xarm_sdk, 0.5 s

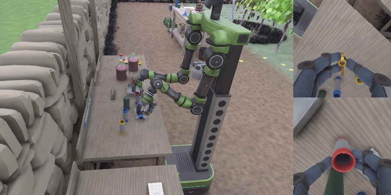R 513 -286 944, 0 0 -100, -76 65 0, 33, tips 0 -25 145, 12 25 147, -12 26 147. L 482 204 1088, 0 0 -100, 84 54 0, 5, tips 0 14 145, 12 -9 146, -12 -7 145. Base. Camera 648 1375 2016, -11 -82 -56, -99 11 4
right.set_servo_cartesian([512.7, -286.2, 944.2, 179.8, -0.1, -130.5])
right.set_gripper_position(222)
right.move_thumb(0.0, -24.6, 144.8)
right.move_index(11.5, 25.3, 146.5)
right.move_middle(-11.5, 25.8, 146.7)
left.set_servo_cartesian([482.3, 203.6, 1087.7, -179.8, -0.2, 122.8])
left.set_gripper_position(33)
left.move_thumb(0.0, 14.1, 144.7)
left.move_index(11.5, -9.0, 145.6)
left.move_middle(-11.5, -6.8, 145.3)
base.move(0.0, 0.0, 0.0)

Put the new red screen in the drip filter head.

right.set_servo_cartesian([513.0, -286.2, 1052.4, 180.0, 0.0, -128.7])
right.set_gripper_position(123)
right.move_thumb(0.0, -13.0, 141.4)
right.move_index(11.5, 15.3, 143.5)
right.move_middle(-11.5, 15.1, 144.0)
left.set_servo_cartesian([482.1, 203.8, 1087.8, -179.8, -0.1, 122.8])
left.set_gripper_position(0)
left.move_thumb(0.0, 2.5, 140.0)
left.move_index(11.5, 4.3, 139.1)
left.move_middle(-11.5, -0.4, 142.3)
base.move(0.1, 0.0, 0.0)
